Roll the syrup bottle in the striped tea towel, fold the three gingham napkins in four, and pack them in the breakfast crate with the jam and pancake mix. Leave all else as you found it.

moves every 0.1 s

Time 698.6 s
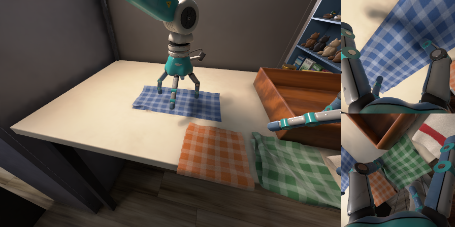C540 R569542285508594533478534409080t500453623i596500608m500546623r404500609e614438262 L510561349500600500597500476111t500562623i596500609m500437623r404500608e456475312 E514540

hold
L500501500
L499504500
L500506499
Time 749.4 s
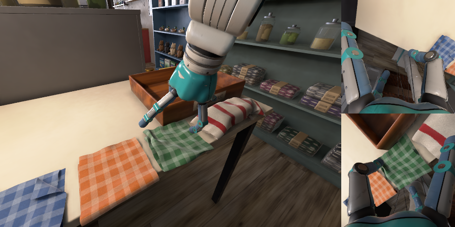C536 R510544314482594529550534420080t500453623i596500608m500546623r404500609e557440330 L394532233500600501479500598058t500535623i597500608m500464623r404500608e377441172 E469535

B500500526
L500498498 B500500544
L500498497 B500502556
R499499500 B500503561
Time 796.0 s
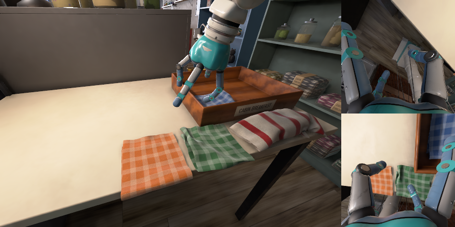C536 R517537329474595517580531449067t500460623i596500608m500540623r405500610e601465328 L394532233500600501479500598058t500535623i597500608m500464623r404500608e377441171 E469535

R481499478500515500500e473508512 Le500499501
R482500479500514500500
R483501479501513501500
R483500480501511501500
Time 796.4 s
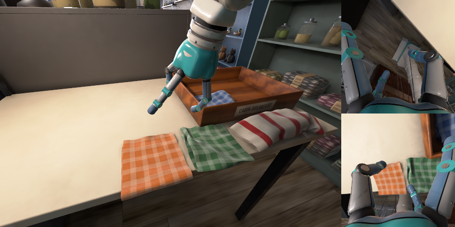C536 R509538320477595522568532434067t500460623i596500608m500540623r405500610e589469332 L394532233500600501479500598058t500535623i597500608m500464623r404500608e377441172 E469535

R484503480501511501500
R484505480501511501500
R484507481501511501500
R485508481501511501500
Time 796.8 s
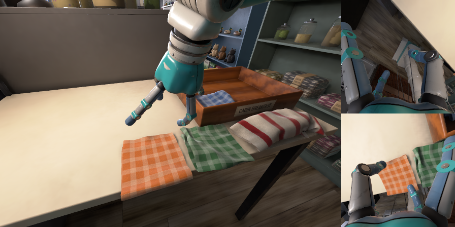C536 R502541312480594527556534424067t500460623i596500608m500540623r405500610e576476334 L394532233500600501479500598058t500535623i597500608m500464623r404500608e377441172 E469535

R486509481502511500500e467515501
R487510482502511500500
R487510484502510501500
R489511484501510501500
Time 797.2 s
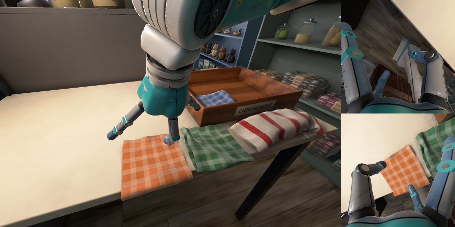C536 R496545305484593532543536417067t500460623i596500608m500540623r405500610e562484334 L394532233500600501479500598058t500535623i597500608m500464623r404500608e377441172 E469535

R491510486501511501500
R493509488501511501500
R494509490501508501500
R495509490501504500500
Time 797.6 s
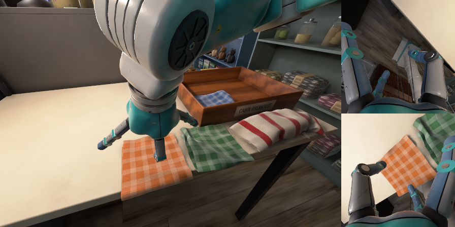C536 R493550300487593535531537413067t500460623i596500608m500540623r405500610e554491331 L394532233500600501479500598058t500535623i597500608m500464623r404500608e377441172 E469535

R495508491501503500500
R496509492501503500500
R498509493501503500500
R499508495501502501500
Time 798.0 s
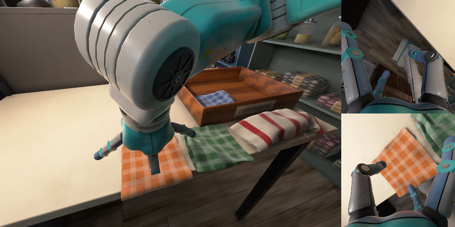C536 R492554297489592537527539412067t500460623i596500608m500540623r405500610e549495328 L394532233500600501479500598058t500535623i597500608m500464623r404500608e377441172 E469535

R499505496
R500501498500501500500
hold
hold
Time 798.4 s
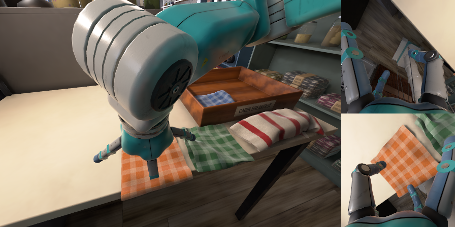C536 R492555297489592537526539412067t500460623i596500608m500540623r405500610e549497327 L394532233500600501479500598058t500535623i597500608m500464623r404500608e377441172 E469535

R502501494
R503503489501500500500
R503505487502500501500e491503496
R503505487e490499497
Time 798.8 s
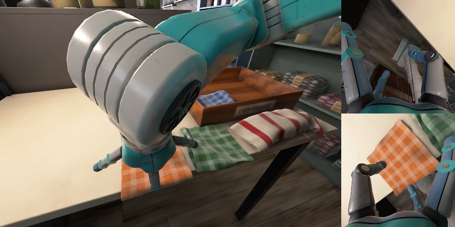C536 R492557293488591539526541412067t500460623i596500608m500540623r405500610e547498326 L394532233500600501479499598058t500535623i597500608m500464623r404500608e377441172 E469535

R503506489e490499497
R503507491501500500500e491500497
R502507494
R501507496501500500500
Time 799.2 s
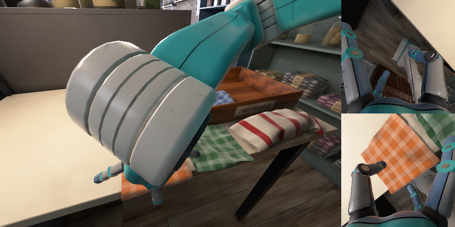C536 R493561289488591540526542413067t500460623i596500608m500540623r405500610e543498325 L394532233500600501479499598058t500535623i597500608m500464623r404500608e377441172 E469535

R501509497501500500500
R501511499
R501512499501500500500
R501512499
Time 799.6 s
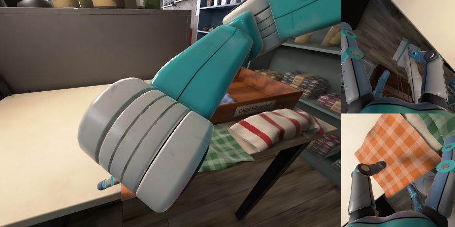C536 R494566289488590541526543413067t500460623i596500608m500540623r405500610e543502324 L394532233500600501479500598058t500535623i597500608m500464623r404500608e377441172 E469535

R500510499501499501500
R500507500
R500503501
R500501503
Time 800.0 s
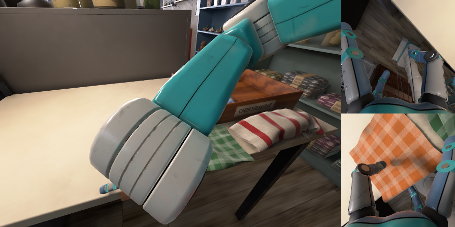C536 R493569289487590542526544414067t500460623i596500608m500540623r405500610e543503323 L394532233500600501479500598058t500535623i597500608m500464623r404500608e377441172 E469535

R499499505
R498499507
R497499509
R497499510
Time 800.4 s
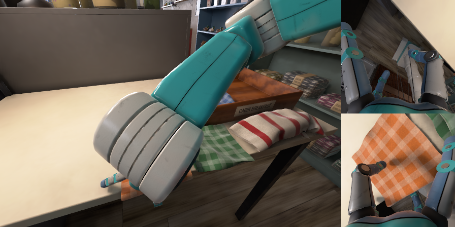C536 R492569293487590542526544414067t500460623i596500608m500540623r405500610e544502324 L394532233500600501479500598058t500535623i597500608m500464623r404500608e377441172 E469535

hold
hold
hold
R501498499t500507500r499500499
R501498498t500512500
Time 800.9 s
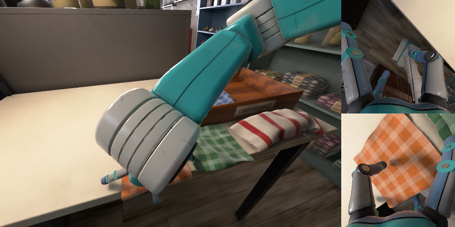C536 R492569294487590542526544414064t500463624i596500608m500540623r405500610e545502324 L394532233500600501479500598058t500535623i597500608m500464623r404500608e377441172 E469535

R501498497t500513500
R501498496t500513500
R501497496t500513500
R501497496t500513500
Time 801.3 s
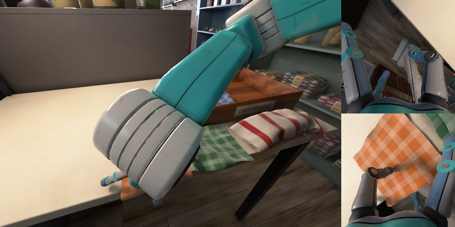C536 R492568292487590542526544414048t500479624i596500608m500540623r405500610e545502324 L394532233500600501479500598058t500535623i597500608m500464623r404500608e377441172 E469535

R501497497t500503498i500500501m500493499
R501498497t500503499i501500500m500497500
R501498497t500503500m500489500
R502497497t500503501m500489501
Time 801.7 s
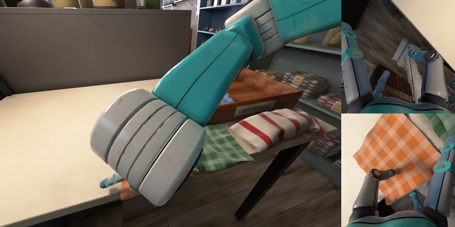C536 R493568291487590542526544414036t500485623i597500608m500534623r405500610e544502324 L394532233500600501479500598058t500535623i597500608m500464623r404500608e377441172 E469535

R502497497t500503500m500488500
R501498497t500501500m500488500
R501498496499500499500m500487500
R501498497497501499500t500502499m500495499
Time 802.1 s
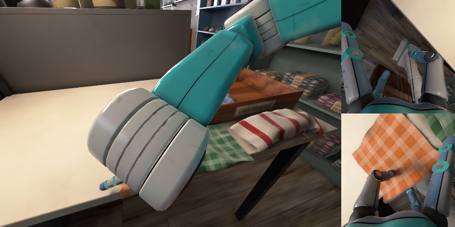C536 R493567290488591541526542413022t500486623i596500609m500522624r405500610e544503323 L394532233500600501479500598058t500535623i597500608m500464623r404500608e377441172 E469535

R501499498496501499500t500508497i499500501m500491496r500500499e501497502
R501500498496500499500t500509497i498500502m500491495r501500501
R501500498497500499500i497500502m500493497r502500502
R501500498497500499500i497500502
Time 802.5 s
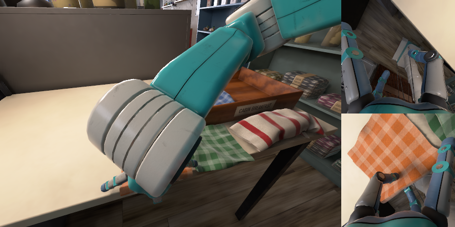C536 R494568289489593536526537411007t500495620i593500611m500515621r407500612e545502324 L394532233500600501479500598058t500535623i597500608m500464623r404500608e377441172 E469535

R501500498496500499500t500502500i498500502m500497499r501500501
R500500498496500499500t500503499i495500504m500496498r502500501
R500500499496500499500t500504499i495500504m500495498r503500502
R500499499496500499500t500505498m500494498r503500502
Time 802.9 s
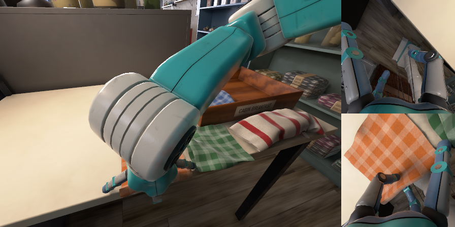C536 R494568289491595530527531409002t500497620i589500615m500512620r410500614e546501325 L394532233500600501479500598058t500535623i597500608m500464623r404500608e377441172 E469535

R501499500496500499500i496500503m500494498r506500504
R501500500497500499500t500502499i496500503m500497499
R500500500t500501500m500499500r506500504
Rt500500501i500500499m500501501r505500503
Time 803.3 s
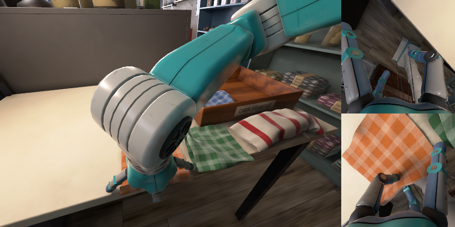C536 R494568289492596527527528408001t500497620i585500617m500512620r416500617e547501325 L394532233500600501479499598058t500535623i597500608m500464623r404500608e377441172 E469535

Rt500499501i503500498m500502501r503500501
Ri505500496m500502501r499500499
Rt500499501i506500495r495500497
Rt500503499m500495498
Rt500507496i503500498m500488494r499500500
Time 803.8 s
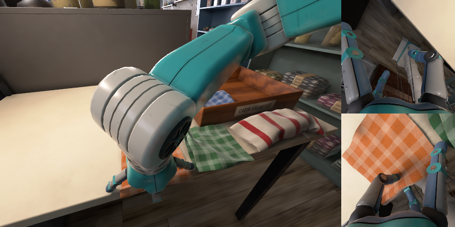C536 R494568289492596527527528408002t500498621i587500616m500513621r414500616e547501325 L394532233500600501479500598058t500535623i597500608m500464623r404500608e377441172 E469535

R501499499t500509494i501500499m500485492r504500503
Rt500509494i499500500r505500503
Ri498500501
Ri495500503
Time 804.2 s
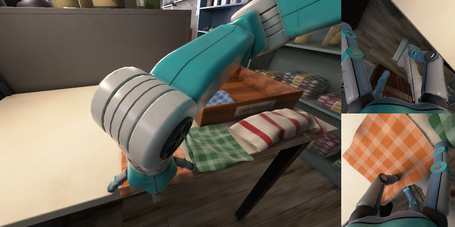C536 R494568288492596527527528408000t500498621i586500616m500512621r418500619e547501325 L394532233500600501479500598058t500535623i597500608m500464623r404500608e377441172 E469535

R500498499i494500503r503500502
Ri494500503r504500502
R500498499i495500503
R501498499i494500503r502500501
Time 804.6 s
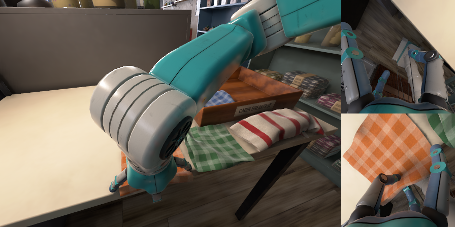C536 R494568288492596527527528408000t500498621i580500620m500512621r422500621e547501325 L394532233500600501479500598058t500535623i597500608m500464623r404500608e377441172 E469535

Rr502500500
Ri497500501r502500500
R500499499i498500501
Rr501500501
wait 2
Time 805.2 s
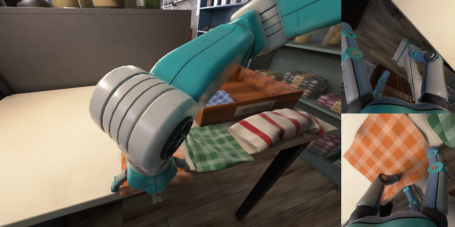C536 R494568288492596527527528408000t500498621i576500622m500512621r424500622e547501325 L394532233500600501479500598058t500535623i597500608m500464623r404500608e377441172 E469535

R500498500
R500493501
R499488503
R499485504
